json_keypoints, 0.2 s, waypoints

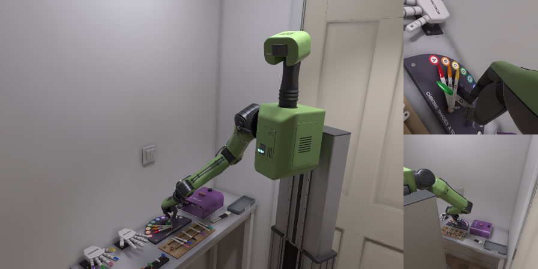R 259 -519 84, -26 -17 -95, 66 -75 -5, 1, tips 15 35 124, 16 57 125, 6 44 72, -10 40 64. Base. Camera 802 750 902, -47 -84 -26, -88 48 3
{"arm": {"points": [289.6, -499.1, 198.4, 251.8, -511.1, 84.7, 265.5, -526.9, 83.7], "thumb": [14.8, 34.8, 124.0], "index": [16.1, 57.5, 125.1], "middle": [6.2, 44.0, 72.4], "ring": [-9.9, 40.2, 64.2]}, "base": [0.0, 0.0, 0.000]}

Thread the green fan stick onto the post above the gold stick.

{"arm": {"points": [300.9, -517.9, 198.1, 263.1, -520.5, 83.8, 271.1, -539.2, 83.4], "thumb": [15.3, 36.1, 123.5], "index": [16.3, 56.0, 124.6], "middle": [6.1, 43.9, 72.1], "ring": [-9.9, 40.2, 64.1]}, "base": [-0.1, 0.0, 0.000]}
